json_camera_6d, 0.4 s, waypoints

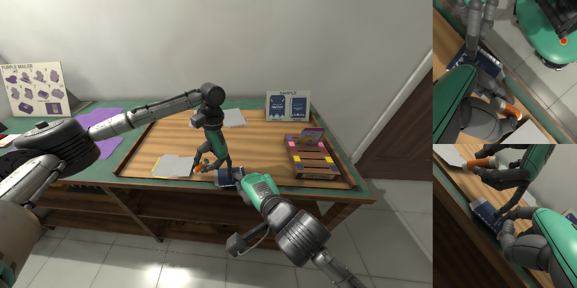R 89 147 459, 2 44 90, -31 -85 43, 0, tips 33 78 94, 29 109 122, 6 40 64, -9 37 59, -22 38 54. L -47 69 491, -58 62 53, -78 -62 -12, 12, tips 16 -32 124, 21 -59 127, 4 -58 126, -20 -137 104, -20 -37 55. Base. Head 18 29. Camera 1205, -7 -74 -67
{"right": {"position": [0.089, 0.147, 0.459], "rotation": [-0.949, 0.289, -0.122, -0.314, -0.848, 0.427], "gripper": 0.000, "thumb": [0.033, 0.078, 0.094], "index": [0.029, 0.109, 0.122], "middle": [0.006, 0.040, 0.064], "ring": [-0.009, 0.037, 0.059], "little": [-0.022, 0.038, 0.054]}, "left": {"position": [-0.047, 0.069, 0.491], "rotation": [-0.253, 0.475, -0.843, -0.776, -0.620, -0.116], "gripper": 0.012, "thumb": [0.016, -0.032, 0.124], "index": [0.021, -0.059, 0.127], "middle": [0.004, -0.058, 0.126], "ring": [-0.020, -0.137, 0.104], "little": [-0.020, -0.037, 0.055]}, "base": [0.000, 0.000, 0.000], "head": [0.315, 0.511]}

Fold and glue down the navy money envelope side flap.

{"right": {"position": [0.084, 0.182, 0.437], "rotation": [-0.927, 0.359, -0.112, -0.373, -0.843, 0.387], "gripper": 0.000, "thumb": [0.033, 0.078, 0.095], "index": [0.029, 0.110, 0.121], "middle": [0.006, 0.040, 0.064], "ring": [-0.009, 0.037, 0.059], "little": [-0.021, 0.038, 0.054]}, "left": {"position": [-0.048, 0.072, 0.494], "rotation": [-0.248, 0.465, -0.850, -0.760, -0.637, -0.127], "gripper": 0.000, "thumb": [0.017, -0.043, 0.121], "index": [0.021, -0.051, 0.124], "middle": [0.004, -0.053, 0.123], "ring": [-0.022, -0.139, 0.102], "little": [-0.020, -0.037, 0.055]}, "base": [0.000, 0.000, 0.000], "head": [0.315, 0.511]}
